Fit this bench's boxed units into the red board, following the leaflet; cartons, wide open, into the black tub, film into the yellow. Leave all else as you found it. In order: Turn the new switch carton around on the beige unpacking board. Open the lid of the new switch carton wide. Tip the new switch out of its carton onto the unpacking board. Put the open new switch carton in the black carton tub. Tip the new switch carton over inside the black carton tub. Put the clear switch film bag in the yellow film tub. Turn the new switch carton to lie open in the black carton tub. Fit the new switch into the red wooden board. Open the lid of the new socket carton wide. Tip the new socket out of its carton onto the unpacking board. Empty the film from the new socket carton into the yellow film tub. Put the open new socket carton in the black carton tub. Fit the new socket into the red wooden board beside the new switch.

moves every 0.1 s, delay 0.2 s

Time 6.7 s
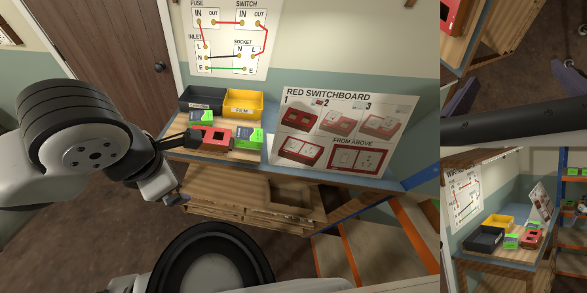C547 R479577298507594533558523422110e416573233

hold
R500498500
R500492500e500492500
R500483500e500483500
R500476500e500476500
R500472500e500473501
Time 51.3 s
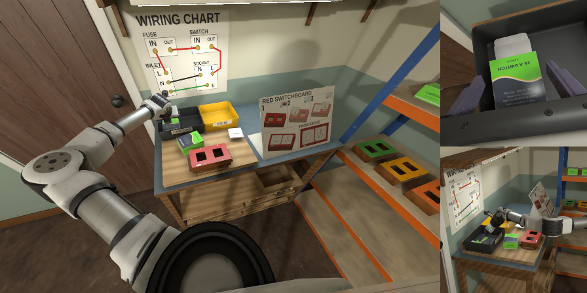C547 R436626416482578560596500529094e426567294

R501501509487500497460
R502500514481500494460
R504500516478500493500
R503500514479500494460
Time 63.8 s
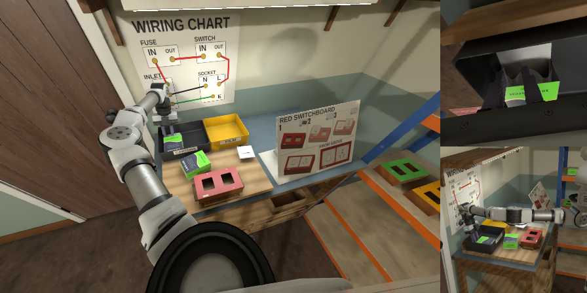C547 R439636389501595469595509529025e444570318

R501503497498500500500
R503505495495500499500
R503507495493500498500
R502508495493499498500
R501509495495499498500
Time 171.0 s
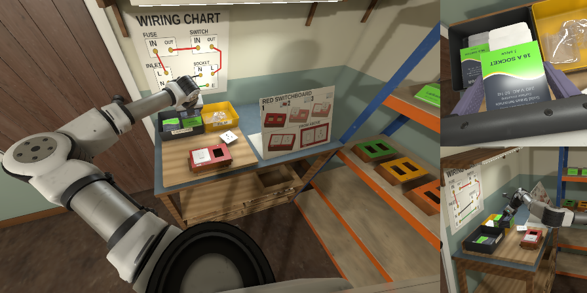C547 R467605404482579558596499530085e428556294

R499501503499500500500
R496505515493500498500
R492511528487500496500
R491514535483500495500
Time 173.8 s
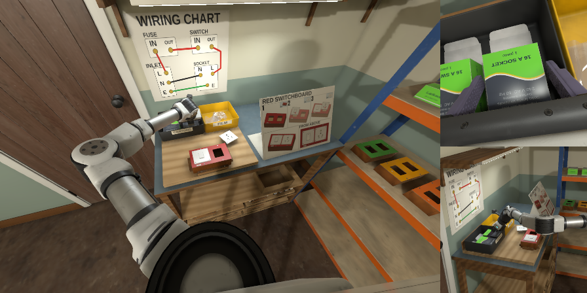C547 R461634423481578560596500530095e434572307

R500487500
R500480500
R500479500
R500484500
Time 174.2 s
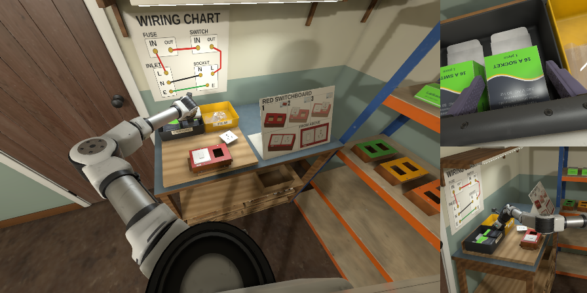C547 R462631423482578560596500529095e434571307

R500492500
R500498500
hold
hold
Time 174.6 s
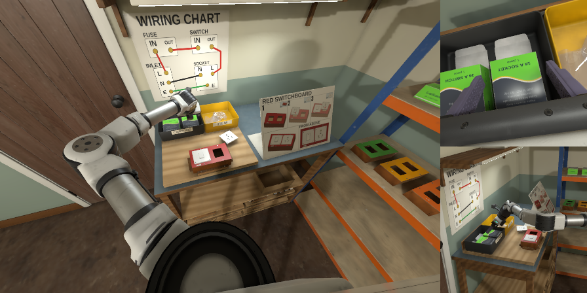C547 R461625423481578560596500530095e434568307

R503489495500501500497
R508479490500504500500
R522479484500513500500
R536489480501523501500
R547498477501530501500
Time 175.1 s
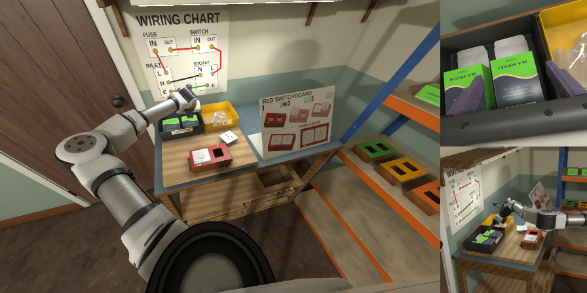C547 R464620420484577561597500526092e433565305

R552502476501534500500
R554504475501535500500
R553506474501535499500
R553510474501535499500
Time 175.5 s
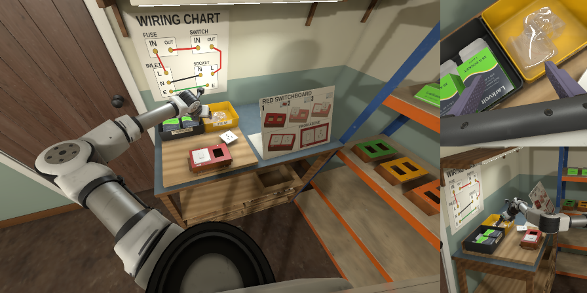C547 R483618411511576564599500483092e429566299

R552513474501535499500
R552514473501535499500
R547513474501532499500
R530509483501521499500
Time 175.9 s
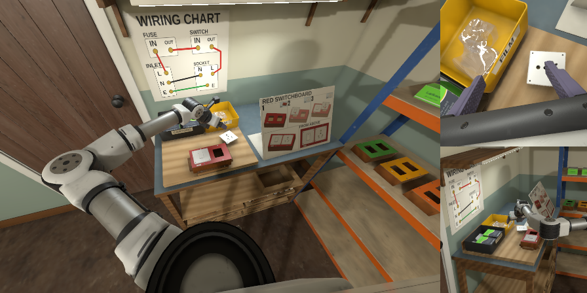C547 R507623399544575550575500434092e428575298

R512504493
hold
hold
R503512503
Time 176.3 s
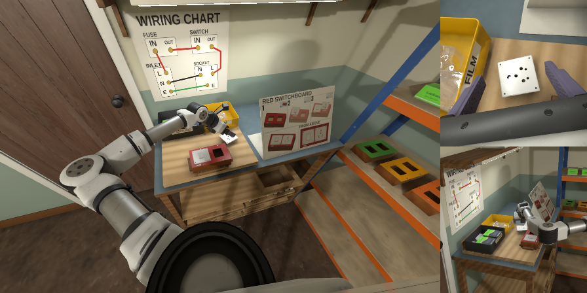C547 R515625395553574541561501421092e429580300

R506523505
R507527506
R505523504
R504517503
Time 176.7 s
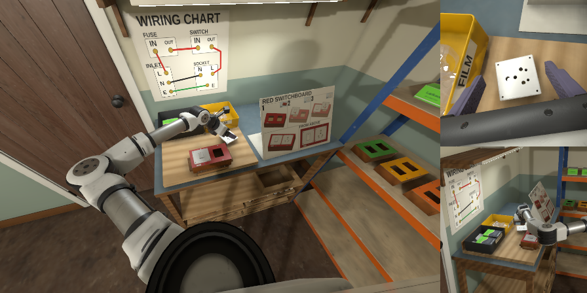C547 R517631396553574541561500421092e429582301

R503514502
R502508502
hold
hold
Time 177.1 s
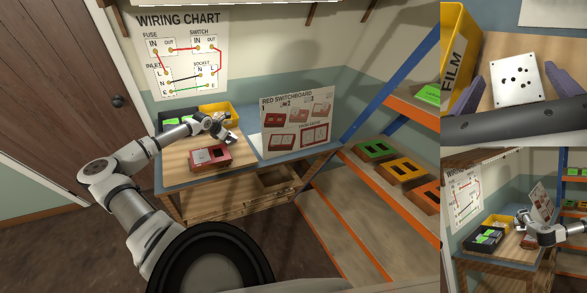C547 R519638397553574541561500421092e431586303

hold
R500500500499500500474
hold
R500500500500500500500
hold
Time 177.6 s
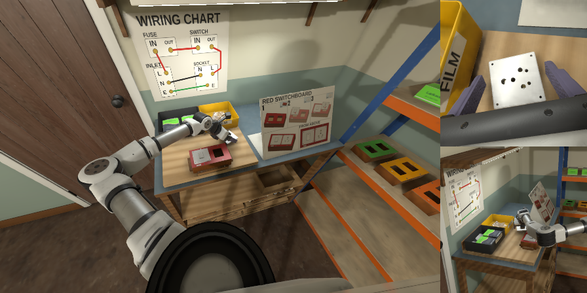C547 R519638397553574541561500421091e431586303

hold
R500500500
R500494500
R500484500
R499472498500501500500
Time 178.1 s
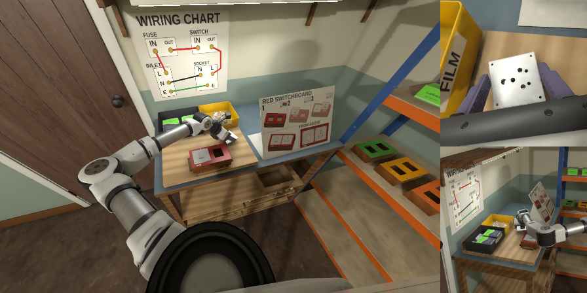C547 R519638397553574541561500421074e431586303

R497465496500502500500
R493464491500504500500
R487468486500506500500
R482473481500509500500
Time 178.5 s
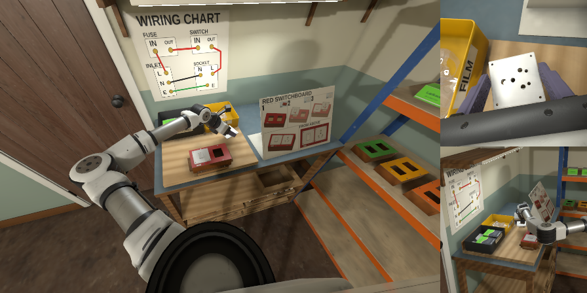C547 R518627396553574540560500420074e431581303

R479478477500511500500
R477482474500512500500
R475486473500513500500
R476492474499513500500
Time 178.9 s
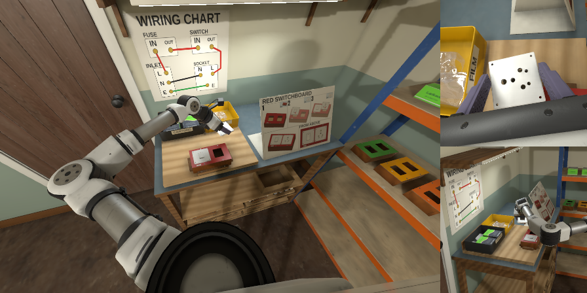C547 R510616388558574533549500413074e426579296

R478499476499512500500
R483511481499509500500
R487525487500506500500
R493527493500504500500
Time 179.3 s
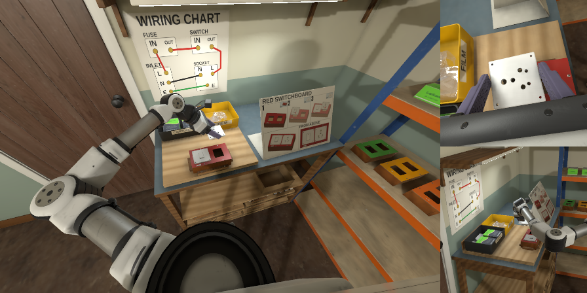C547 R500614377563574522533500405074e421583285

R497516497
hold
hold
hold
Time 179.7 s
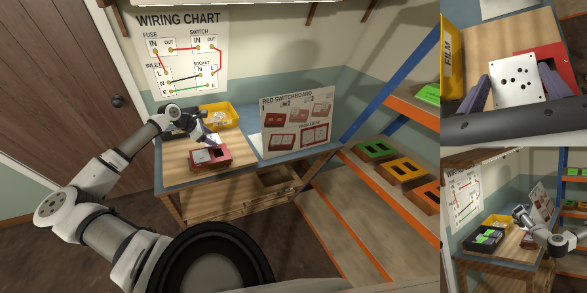C547 R499621375564574520529500404074e421588283

R505501492
R510503484
R513503479
R513503479
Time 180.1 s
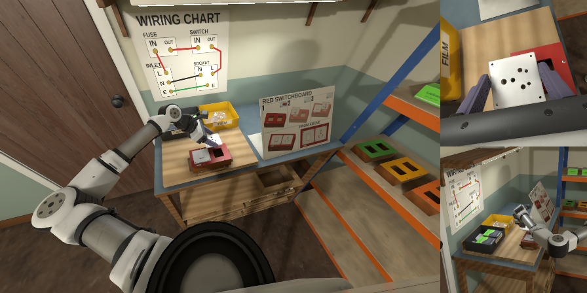C547 R500622373564574520529500404074e421588283

R511505483
R508506487
R505506492
R502506497
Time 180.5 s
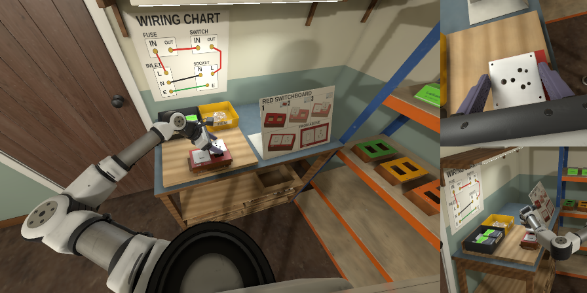C547 R505623365564574520529500404074e419588278

R500509500
R500511500
R500512500
R500511500
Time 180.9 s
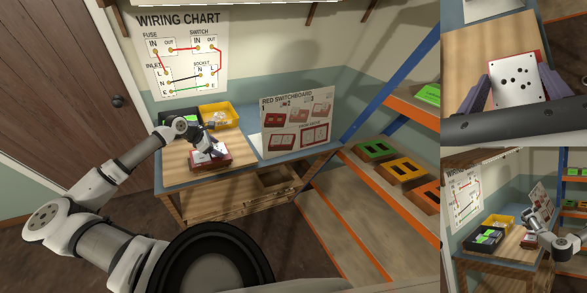C547 R506627364564574520529500404074e419590277

R499507500
hold
hold
hold
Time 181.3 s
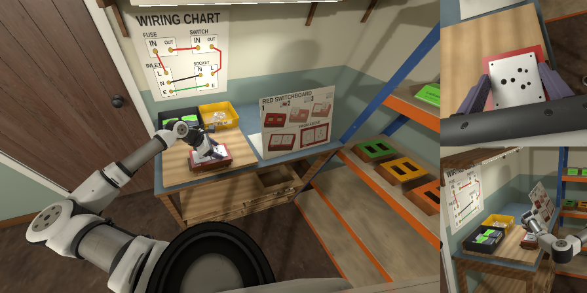C547 R506630364564574520529500404074e419592277

R500500500500500500514
hold
hold
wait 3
R500494500
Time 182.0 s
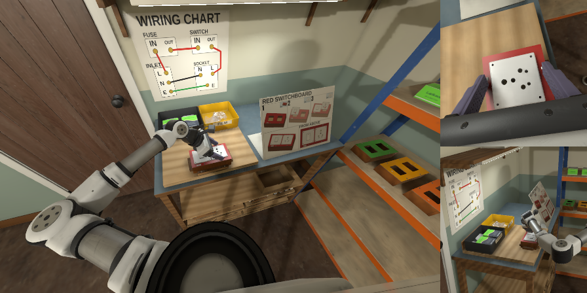C547 R506630364564574520529500404088e419592277

R501484500
R499475499
R495471498
R488468497
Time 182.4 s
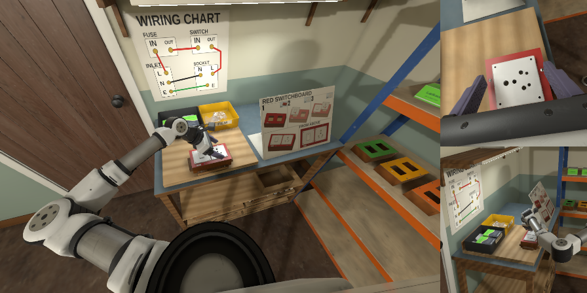C547 R506626364564574520529500404088e419590277

R481465495
R477463493
R476462492
R482470494
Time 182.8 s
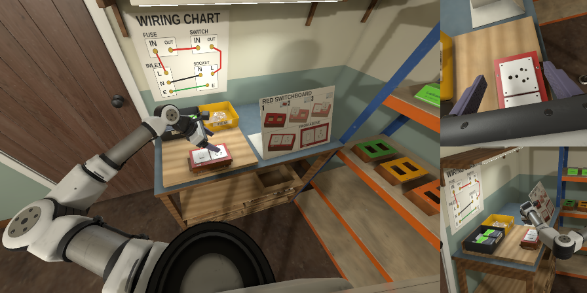C547 R500612362564574520529500404088e418584275

R491485497
hold
hold
hold
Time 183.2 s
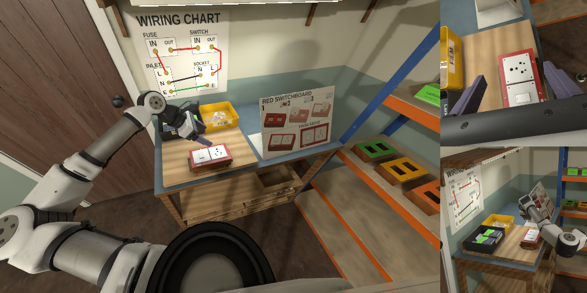C547 R494603360564574520529500404088e416580270

hold
hold
hold
hold
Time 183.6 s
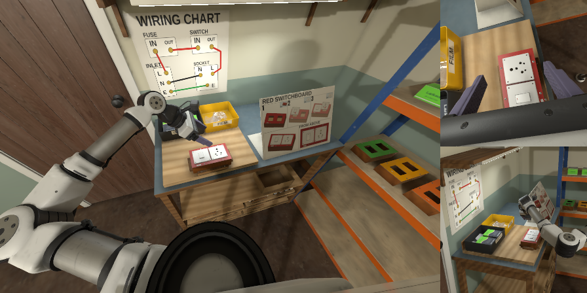C547 R494603360564574520529500404088e416580271

hold
hold
hold
hold
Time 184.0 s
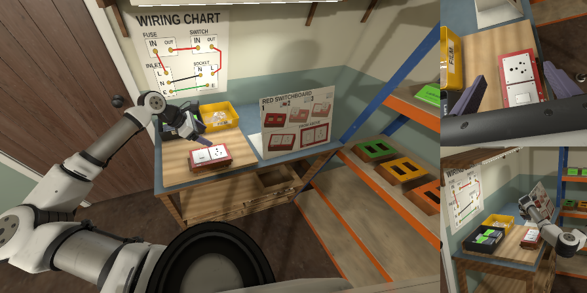C547 R494603360564574520529500404088e417580270

done
